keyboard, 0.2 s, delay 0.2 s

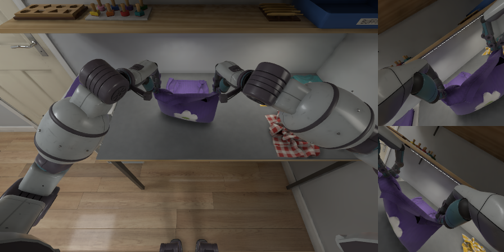R 117 400 474, -10 93 36, -24 -38 89, 0, tips 19 54 153, 31 61 154, 5 63 155. L -135 400 479, 10 93 35, -25 37 -90, 0, tips 25 -49 154, 27 -69 154, 10 -64 156. Base. Head 0 54. Camera 1487, 0 81 58, 100 0 0

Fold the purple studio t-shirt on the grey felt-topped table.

R> a1 f5 w18 i1 L> a1 f5 w18 i1
